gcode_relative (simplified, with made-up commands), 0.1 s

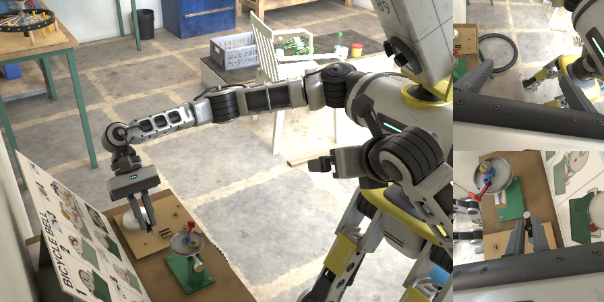R 575 -278 932, 6 69 -72, 100 -9 0, 13. L 316 33 1169, -34 -73 -60, -91 42 0, 110. Camera 851 434 1621, -48 -68 -56, -81 58 -1

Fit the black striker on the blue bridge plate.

T1 G91 G1 X-6.1 Y17.0 Z16.0 A0.0 B0.0 C0.0 S10.2
